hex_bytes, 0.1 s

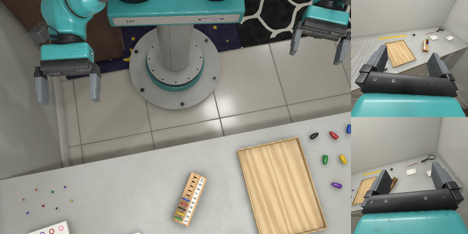R -214 621 204, 6 13 -99, -100 1 -6, 94. L 336 703 340, -26 15 -95, -96 6 27, 94. Camera 1007, 0 97 25, 100 0 0

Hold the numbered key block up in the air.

7D87A88937BB7D683B000800800800800800800000
